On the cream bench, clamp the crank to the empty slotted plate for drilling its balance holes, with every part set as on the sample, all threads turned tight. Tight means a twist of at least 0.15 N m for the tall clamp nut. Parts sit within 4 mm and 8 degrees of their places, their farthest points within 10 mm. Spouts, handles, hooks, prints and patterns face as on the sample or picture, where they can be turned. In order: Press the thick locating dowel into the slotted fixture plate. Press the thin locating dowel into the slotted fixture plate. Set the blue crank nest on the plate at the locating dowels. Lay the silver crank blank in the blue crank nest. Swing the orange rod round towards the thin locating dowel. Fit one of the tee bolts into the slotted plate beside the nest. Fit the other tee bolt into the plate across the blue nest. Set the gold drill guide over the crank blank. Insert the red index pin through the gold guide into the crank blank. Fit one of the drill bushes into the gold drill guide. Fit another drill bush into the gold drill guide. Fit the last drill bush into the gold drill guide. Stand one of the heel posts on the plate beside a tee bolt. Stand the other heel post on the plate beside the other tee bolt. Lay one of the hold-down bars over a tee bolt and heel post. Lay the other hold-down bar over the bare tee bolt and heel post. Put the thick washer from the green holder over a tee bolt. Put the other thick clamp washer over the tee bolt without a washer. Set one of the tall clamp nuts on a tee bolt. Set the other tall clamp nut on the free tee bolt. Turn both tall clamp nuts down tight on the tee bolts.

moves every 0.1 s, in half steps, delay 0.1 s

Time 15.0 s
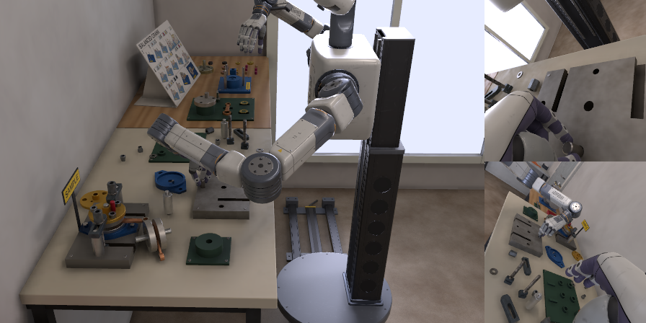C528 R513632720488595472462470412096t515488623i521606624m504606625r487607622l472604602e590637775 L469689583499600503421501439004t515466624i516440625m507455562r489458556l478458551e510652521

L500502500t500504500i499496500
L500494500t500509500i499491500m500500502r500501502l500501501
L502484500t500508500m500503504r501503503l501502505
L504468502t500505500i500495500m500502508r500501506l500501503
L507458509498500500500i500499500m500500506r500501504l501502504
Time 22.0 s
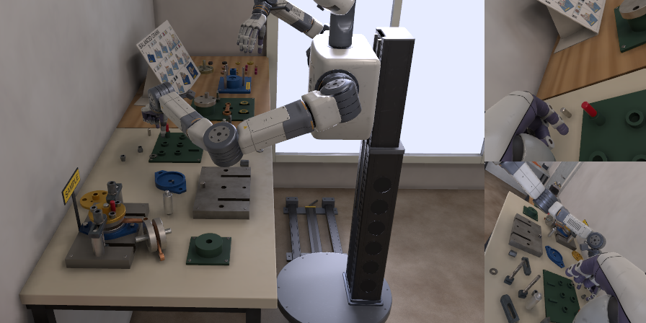C528 R513632720488595472462470412096t515488623i521606624m504606625r487607622l472604602e590637775 L424685668492599515548516414027t515482624i515424625m507457574r490460566l478461560e485652577

L448510591504454506500e499480606
L462512566504466504500e501476580
L478512537502480504500e501480546
L489510513e501490520
hold
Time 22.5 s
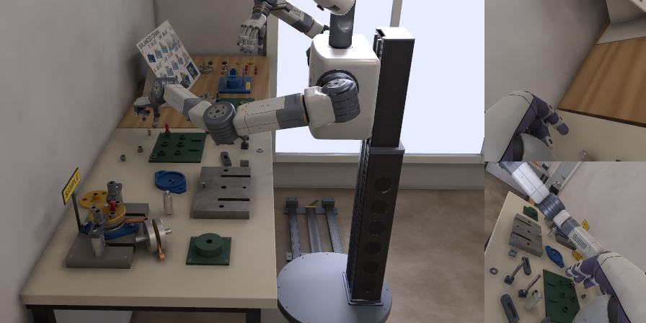C528 R513632720488595472462470412096t515488623i521606624m504606625r487607622l472604602e590637775 L414687686486598514571520433027t515482624i515424625m507457574r490460566l478461560e485647595

hold
hold
L498510500500498500500t500495500i500505500
L498522500e502502500
L500532502t500495500i500505500e502500500
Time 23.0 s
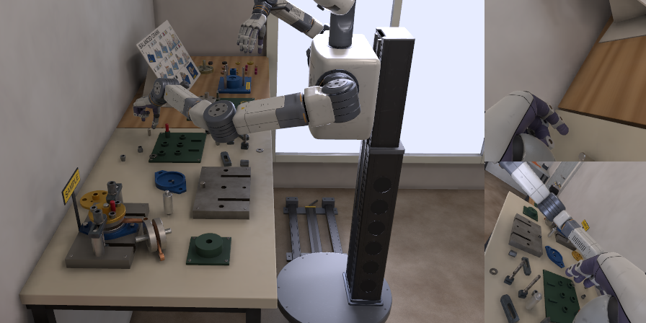C528 R513632720488595472462470412096t515488623i521606624m504606625r487607622l472604602e590637775 L414689686485598514572520433024t515480624i515426625m507457574r490460566l478461560e486648595

L500536500t500496500i500505500e498494502
L500528500t500496500i500505500e498494502
L498516500i500505500e500494500
L500506500502500500500t500496500i500505500e498496498
Lt500496500i500505500
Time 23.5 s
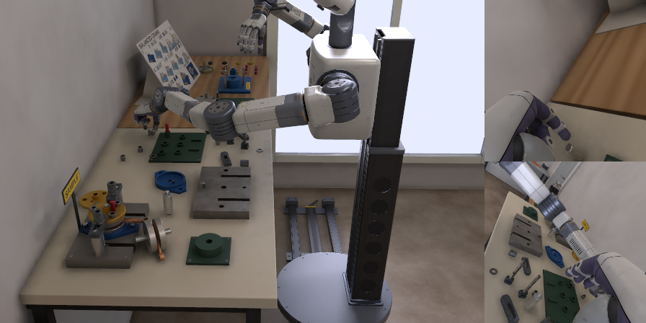C528 R513632720488595472462470412096t515488623i521606624m504606625r487607622l472604602e590637775 L414695686485598514572521433014t515474624i515434625m507457574r490460566l478461560e485646595

L500500500i500505500
Lt499496500i500505500
Lt500496500i501505500
Lt500496500i501505500
Lt500496500i501505500
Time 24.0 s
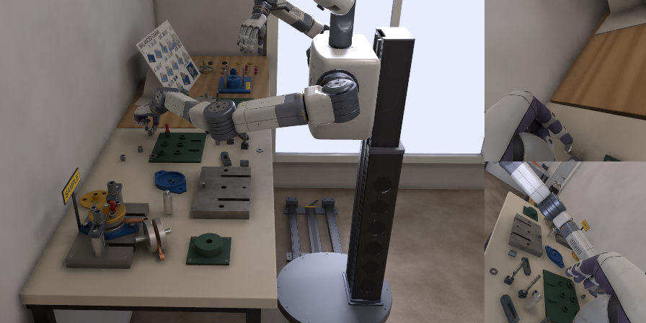C528 R513632720488595472462470412096t515488623i521606624m504606625r487607622l472604602e590637775 L414695686485598515572521434004t515468624i516441626m507457574r490460566l478461560e485646595

Lt500496500i501505500
Lt500498499i500503499
Lt501494498i501507497m500500499r500499499l500499499
Lt501490497i501510496m500500497r500500497l501500497
Lt501488497i502510496l501499497
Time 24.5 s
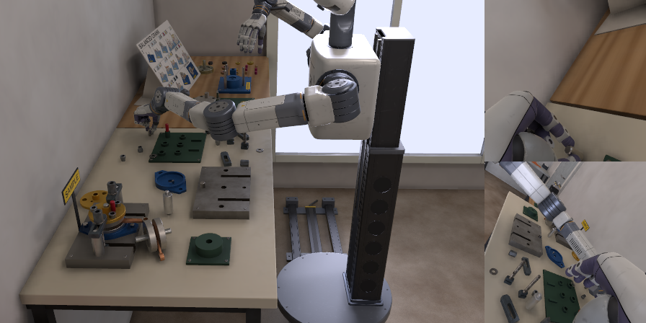C528 R513632720488595472462470412096t515488623i521606624m504606625r487607622l472604602e590637775 L414695686485598515572521434001t515467624i516445625m507457573r490460565l478461559e485646595

Li502510496m500500497r500500497
Li502511496m500500497r500500497l501499498
Lm500500497r500500497l500500498
L500498500t501489496m500500497r500500497l500500498
L500492500
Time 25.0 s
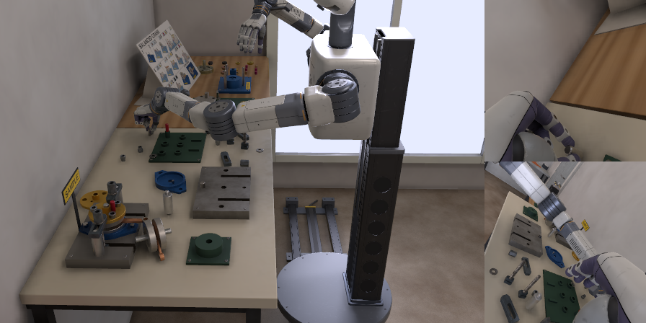C528 R513632720488595472462470412096t515488623i521606624m504606625r487607622l472604602e590637775 L414695686485598515572521434000t515466624i517445625m507456568r490460561l479460555e485646595

L504480494500502500500m500500497r500499497l500499498
L511466485500506500500
L526460466500512500500m500500497l500499498
L546464441500522500500
L563476422500530500500m500499498r500499499l500499498
